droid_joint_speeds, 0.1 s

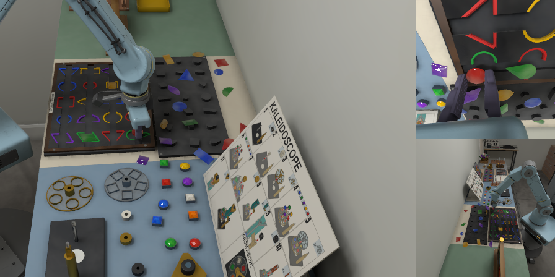R joints 38 31 -8 116 -2 40 -35, 383 -312 845, 0 1 -100, 45 89 1, 28. Torso joints 443. Base. Camera -188 -1061 1672, 56 48 -68, 71 -70 8

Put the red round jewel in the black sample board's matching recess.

[-0.50, -0.21, -0.04, 0.45, 0.13, -0.27, 0.58, 0.67, 0.000, 0.000, 0.000, 0.00]
